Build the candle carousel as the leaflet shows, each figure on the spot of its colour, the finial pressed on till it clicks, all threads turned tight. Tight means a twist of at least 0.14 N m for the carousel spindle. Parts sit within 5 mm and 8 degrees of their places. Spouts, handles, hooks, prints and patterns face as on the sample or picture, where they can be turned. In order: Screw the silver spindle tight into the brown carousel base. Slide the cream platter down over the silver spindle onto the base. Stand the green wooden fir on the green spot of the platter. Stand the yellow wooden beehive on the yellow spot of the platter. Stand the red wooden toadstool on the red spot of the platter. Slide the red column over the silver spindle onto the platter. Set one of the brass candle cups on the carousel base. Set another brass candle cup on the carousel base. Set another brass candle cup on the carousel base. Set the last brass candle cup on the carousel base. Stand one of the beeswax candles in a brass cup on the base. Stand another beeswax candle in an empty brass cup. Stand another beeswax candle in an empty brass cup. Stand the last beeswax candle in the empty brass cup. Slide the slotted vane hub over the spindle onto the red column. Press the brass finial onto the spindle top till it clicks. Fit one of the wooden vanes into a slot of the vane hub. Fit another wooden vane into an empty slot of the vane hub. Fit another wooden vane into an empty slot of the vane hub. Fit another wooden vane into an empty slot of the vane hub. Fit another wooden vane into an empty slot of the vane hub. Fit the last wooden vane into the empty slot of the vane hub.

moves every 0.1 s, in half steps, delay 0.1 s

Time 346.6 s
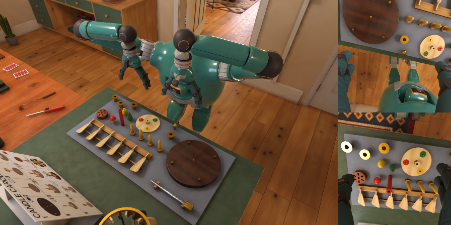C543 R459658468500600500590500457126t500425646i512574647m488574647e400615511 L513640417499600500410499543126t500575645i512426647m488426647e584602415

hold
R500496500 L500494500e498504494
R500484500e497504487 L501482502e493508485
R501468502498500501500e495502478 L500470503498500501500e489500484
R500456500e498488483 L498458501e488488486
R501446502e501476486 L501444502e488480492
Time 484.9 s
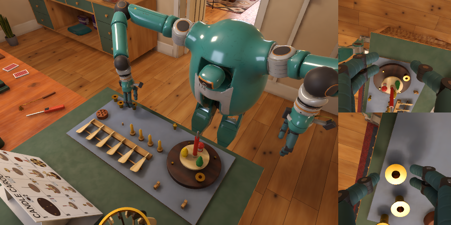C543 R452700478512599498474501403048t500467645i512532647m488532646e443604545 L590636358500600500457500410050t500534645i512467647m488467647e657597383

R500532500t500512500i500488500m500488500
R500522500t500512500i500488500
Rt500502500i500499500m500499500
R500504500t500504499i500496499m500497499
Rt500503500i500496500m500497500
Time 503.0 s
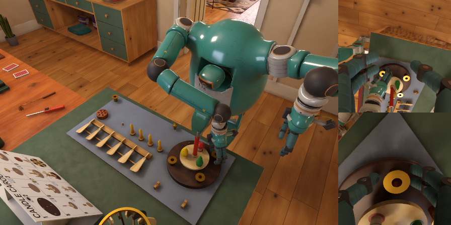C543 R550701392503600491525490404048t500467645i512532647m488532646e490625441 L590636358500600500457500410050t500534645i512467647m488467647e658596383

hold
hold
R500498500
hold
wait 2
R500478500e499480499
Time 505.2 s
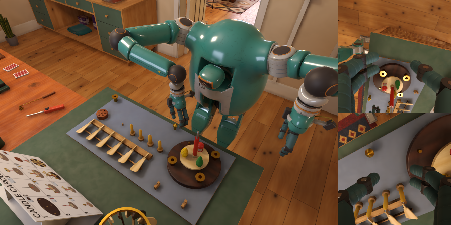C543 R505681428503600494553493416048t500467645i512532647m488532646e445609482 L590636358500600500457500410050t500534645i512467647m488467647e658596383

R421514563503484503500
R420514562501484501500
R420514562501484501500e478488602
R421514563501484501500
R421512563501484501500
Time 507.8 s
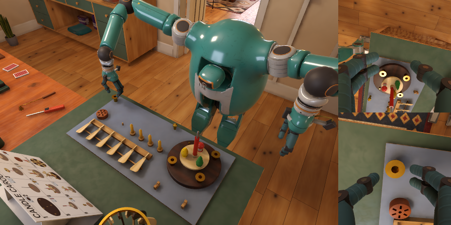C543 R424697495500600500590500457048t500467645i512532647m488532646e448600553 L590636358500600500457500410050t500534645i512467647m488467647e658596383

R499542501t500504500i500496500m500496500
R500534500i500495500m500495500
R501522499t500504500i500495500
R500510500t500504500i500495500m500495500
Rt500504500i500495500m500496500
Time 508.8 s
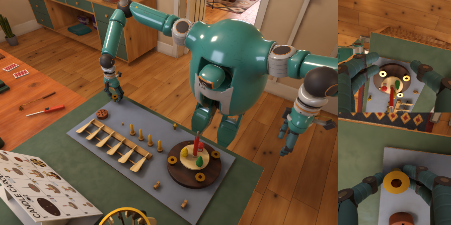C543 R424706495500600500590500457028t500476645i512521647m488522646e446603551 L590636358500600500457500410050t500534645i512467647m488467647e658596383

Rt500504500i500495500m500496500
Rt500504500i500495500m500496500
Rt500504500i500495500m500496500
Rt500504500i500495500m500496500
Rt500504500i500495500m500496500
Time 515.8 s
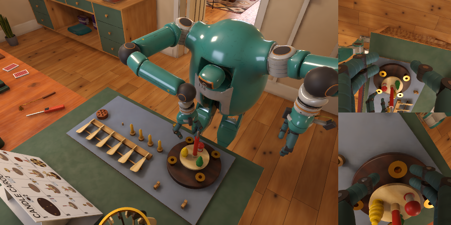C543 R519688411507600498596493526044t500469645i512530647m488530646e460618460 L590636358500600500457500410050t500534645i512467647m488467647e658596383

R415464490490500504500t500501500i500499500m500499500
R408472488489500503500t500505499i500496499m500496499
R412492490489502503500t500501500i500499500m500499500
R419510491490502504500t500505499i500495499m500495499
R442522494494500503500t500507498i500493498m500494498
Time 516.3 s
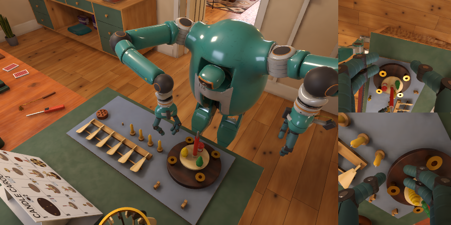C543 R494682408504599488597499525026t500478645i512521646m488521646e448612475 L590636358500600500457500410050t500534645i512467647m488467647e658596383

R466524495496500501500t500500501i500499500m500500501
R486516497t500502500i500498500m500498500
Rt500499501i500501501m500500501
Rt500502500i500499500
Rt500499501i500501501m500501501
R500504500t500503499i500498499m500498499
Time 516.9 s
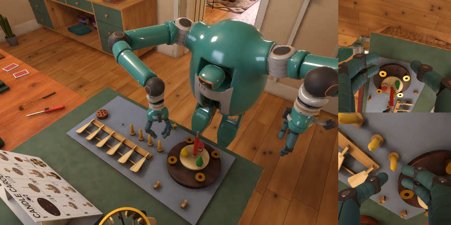C543 R489685408504599486597500525020t500481645i512518646m488519646e447614477 L590636358500600500457500410050t500534645i512467647m488467647e658596383

R497518494501500501500t500499500i500500501m500500501
R494534492503500500500m500500501
R496546493t500498501m500501501e506520491
R497552497t500503501i500496500m500496500
R500540500
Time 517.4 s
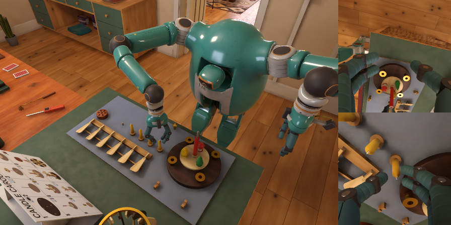C543 R488694406503599488597500525020t500481645i512518647m488518647e448619475 L590636358500600500457500410050t500534645i512467647m488467647e658596383

R501530501t500502499i500497499m500497499
R500514500t500506498i500494498m500494498
R500504500t500501500i500499500m500499500
hold
Rt500501501i500498501m500498501
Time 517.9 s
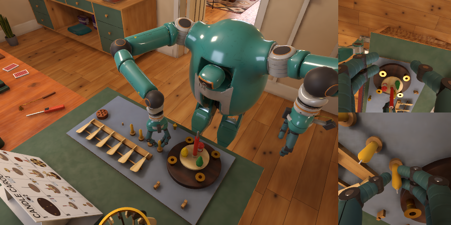C543 R488699407503599488597500525010t500486645i512513646m488513646e448621475 L590636358500600500457500410050t500534645i512467647m488467647e658596383

Rt500504500i500496500m500495500
Rt500505500i500495500
Rt500505500i500495500m500494500
Rt500502499i500499499m500498499
Rt500506497i500495498m500495498
Rt500511495i500492496m500492496
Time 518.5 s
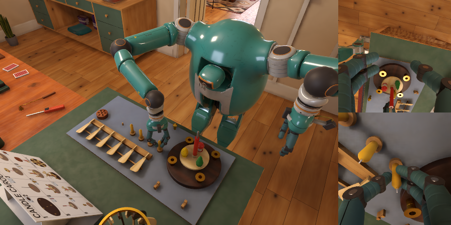C543 R488698407503599488597500525004t500488646i512510647m488510647e448621475 L590636358500600500457500410050t500534645i512467647m488467647e658596383

Rt500512494i500490496m500491496
Rt500512495i500490496m500491496
hold
Ri500490496
hold
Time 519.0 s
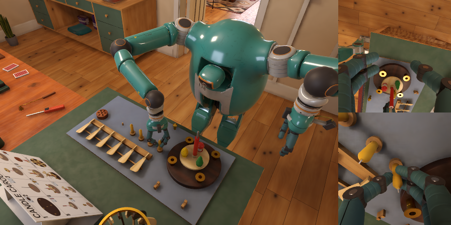C543 R488698407503599488597500525001t500490645i512509646m488508646e448621475 L590636358500600500457500410050t500534645i512467647m488467647e658596383

hold
R500492500
R500482500
R501462499
R506446494500502500500
R520434480501510501500
R536432466501518501500
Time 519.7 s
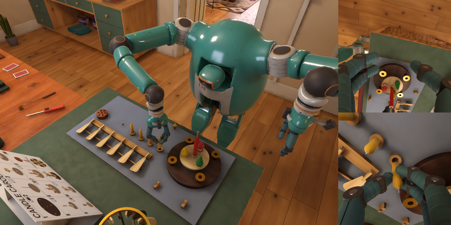C543 R489689406503599488597500524001t500490645i512509646m488508646e449615474 L590636358500600500457500410050t500534645i512467647m488467647e658596383

R548430454500522500500e536460452
R550430451500524500500
R552430450500524500500
R553432451500524500500
R553434449500526500500
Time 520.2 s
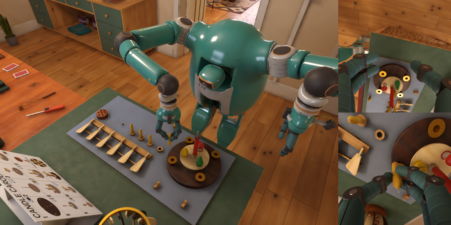C543 R502670393500599487600500502001t500490645i512509646m488508646e461605460 L590636358500600500457500410050t500534645i512467647m488467647e657596383

R556442446499528499500
R560476441497528500500
R564514437499530501500e580502444
R560546441500528500500e580520447
R555564447499526499500e574534455
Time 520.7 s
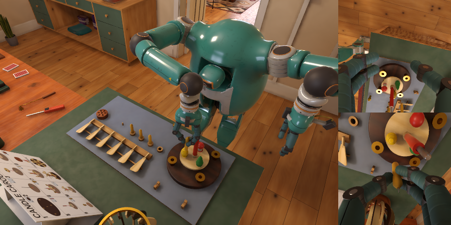C543 R517662378497599487598500478001t500490645i512509646m488508646e477603448 L590636358500600500457500410050t500534645i512467647m488467647e657596383

R548568451497524500500
R542564457497522500500
R529552470499514501500
R515536484499506501500
R506520494499502499500
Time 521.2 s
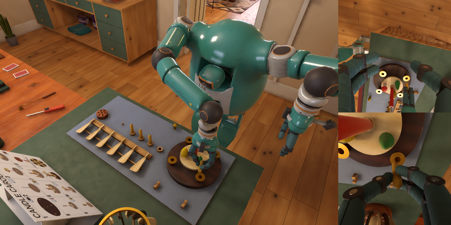C543 R529680366494599488591501458001t500490645i512509646m488508646e498614438 L590636358500600500457500410050t500534645i512467647m488467647e657596383

hold
hold
hold
R499506499503500497500
R496514499504500493500
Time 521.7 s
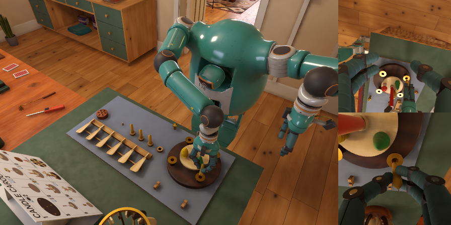C543 R530681366495599488591500457001t500490645i512509646m488508646e498615438 L590636358500600500457500410050t500534645i512467647m488467647e658596383

R496520499506500491500i500489495
R496518496506500494500
hold
R500502500
hold
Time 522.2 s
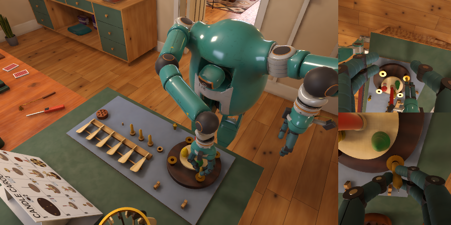C543 R529685365500600492590497457001t500490645i512509646m488508646e499618438 L590636358500600500457500410050t500534645i512467647m488467647e658596383

hold
R500508500
R500514500
R500518500
R500524500
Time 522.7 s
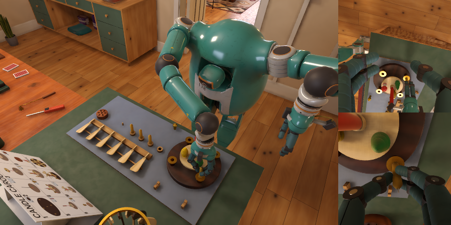C543 R529686365499600491590497457001t500490645i512509646m488508646e499619438 L590636358500600500457500410050t500534645i512467647m488467647e658596383

R500530500
R500528500
R500518500
R500512500
hold
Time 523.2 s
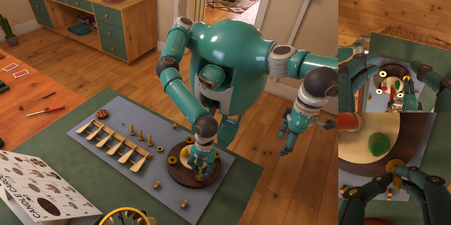C543 R529690365499600491590497457001t500491645i512509646m488508646e499621438 L590636358500600500457500410050t500534645i512467647m488467647e657596383

hold
R500506500
R500500500t500508496i500492497m500494498
R500500500t500503499i500497499m500498499
R500500500t500499500i500501500m500501500
Rt500498500i500502500m500502500
Rt500497500i500503500m500503500
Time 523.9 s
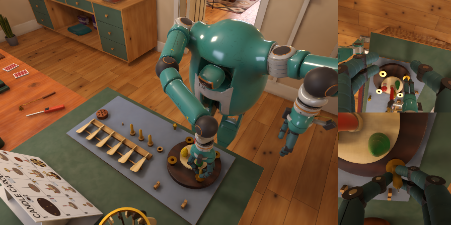C543 R529690365499600492590497457003t500489645i512510646m488509646e499621438 L590636358500600500457500410050t500534645i512467647m488467647e657596383

Rt500496500i500504500m500504500
Rt500493500i500508500m500509500
Ri500509500m500510500
Ri500505500m500506500
Rt500498501
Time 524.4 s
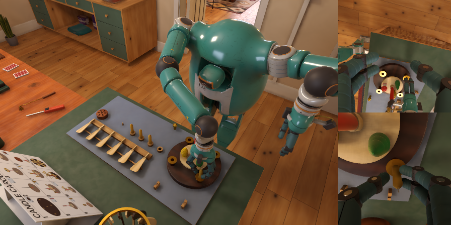C543 R529690365499600492590497457019t500482645i512519646m488518646e499621438 L590636358500600500457500410050t500534645i512467647m488467647e658596383

Rm500500501
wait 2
Rm500499500
hold
R500496500
R500476500
R500454500
R497438503e492458503
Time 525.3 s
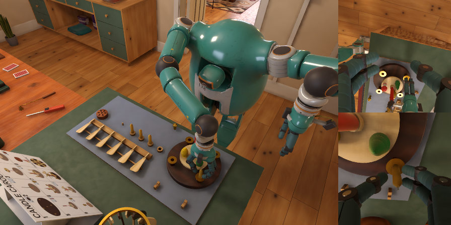C543 R529686365499600491590497457021t500481646i512519646m488519647e498618438 L590636358500600500457500410050t500534645i512467647m488467647e658596383

R493430507500498500500
R478428523500494500500
R462434539503488500500
R445440553503484500500
R437446561503482500500e417464542
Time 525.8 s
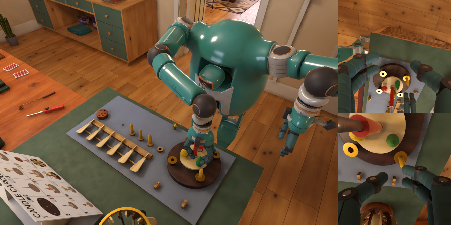C543 R523668371500600492593497463021t500481646i512519646m488519647e485607443 L590636358500600500457500410050t500534645i512467647m488467647e658596383

R430458566506480500500e417470550
R429476567506478500500e423484553
R427508569506480500500e423502556
R431534567504480501500e428514556
R431552567504480501500e433526557
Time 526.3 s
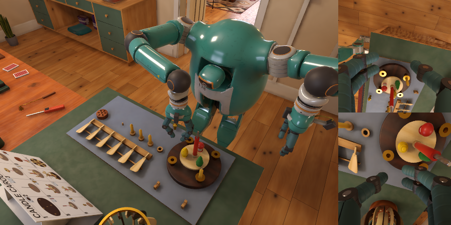C543 R504662390501600495598498481021t500481646i512519646m488519647e463604458 L590636358500600500457500410050t500534645i512467647m488467647e657596383

R431550564504480501500e441524560
R433552563504480501500e448524561
R434554564504480501500e450524563
R434552562504482501500e455522563
R440548556503484500500e462520558
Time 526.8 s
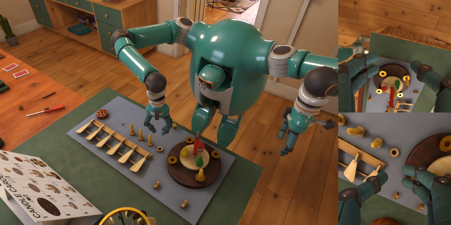C543 R485677408500600499600500501021t500481646i512519646m488519647e448611476 L590637358500600500457500410050t500534645i512467647m488467647e657596383

R461538537503488500500
R480538520503494500500
R493520504
R499506501
hold
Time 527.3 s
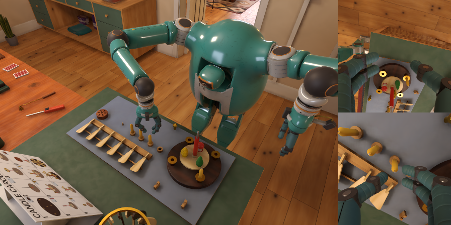C543 R478685415500600500600500508021t500481646i512519646m488519647e445614481 L590636358500600500457500410050t500534645i512467647m488467647e657596383

hold
R497518497500498500500
R496536496501498501500
R497548497
R500548497t500505500i500497501m500495500
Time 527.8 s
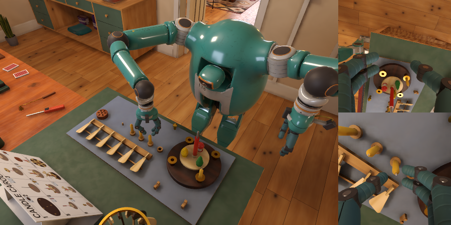C543 R477690415500600501600500509021t500481646i512519646m488519647e445618480 L590636358500600500457500410050t500534645i512467647m488467647e657596383

R500540500t500506500i500496501m500494500
R500526500t500506500
R500514500t500506500i500494500m500494500
Rt500506500i500494500m500494500
Rt500506500i500494500m500494500
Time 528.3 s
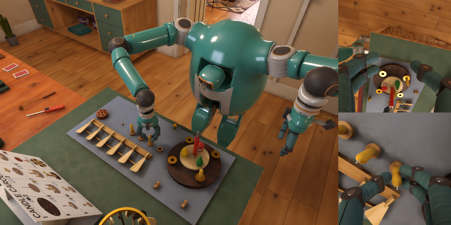C543 R477698415500600501600500509008t500488646i512514647m488512647e446621479 L590636358500600500457500410050t500534645i512467647m488467647e657596383

Rt500501499i500497499m500497499
Rt500505497i500495498m500496498
Rt500510494i500492496m500493496
Rt500515493i500490495m500490495
Rt500513494i500491496
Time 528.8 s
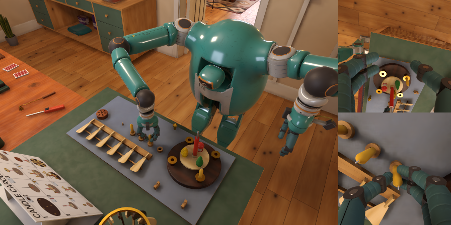C543 R477698415500600501600500509002t500491645i512511646m488509646e446621479 L590636358500600500457500410050t500534645i512467647m488467647e657596383

R500498500
R500492500
R500482500
R501462499
R507446499e503466500
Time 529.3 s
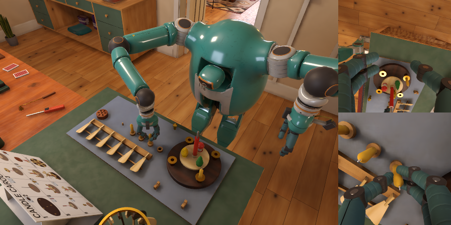C543 R477695415499600501600500509001t500492645i512511646m488508646e445619480 L590636358500600500457500410050t500534645i512467647m488467647e657596383

R532446490e511466483
R561452481
R582462476
R589460472
R592462472
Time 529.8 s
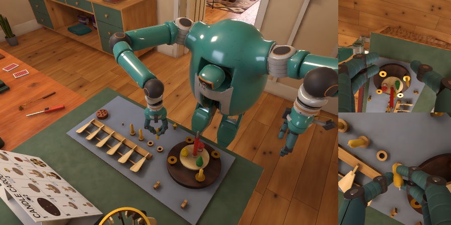C543 R491682410500600501600500509001t500492645i512511646m488508646e452612470 L590636358500600500457500410050t500534645i512467647m488467647e657596383

R592460472
R592460472e553476443
R589462472e556474446
R592462472e562478448
R592462472e566480450
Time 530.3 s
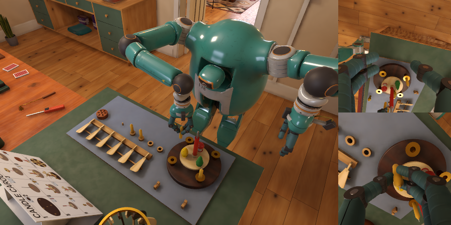C543 R516671402500600501600500508001t500492645i512511646m488508646e467607454 L590637358500600500457500410050t500534645i512467647m488467647e657596383

R592464472e570480454
R592472472e573486457
R589494472499500499500e575496461
R582528474
R562558480
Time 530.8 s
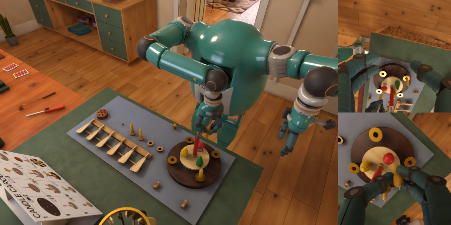C543 R542666394500600501600500508001t500492645i512511646m488508646e488605442 L590636358500600500457500410050t500534645i512467647m488467647e658596383

R538574487
R517566494
R506544497
R500524500
hold
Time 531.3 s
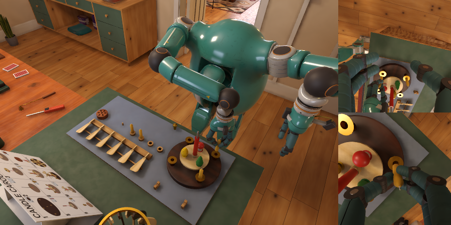C543 R549681392500600500600500508001t500492645i512511646m488508646e493614440 L590636358500600500457500410050t500534645i512467647m488467647e658596383

R500500500
hold
R500502500
R497508497503500497500
R496514496504500493500
R497516494504500493500
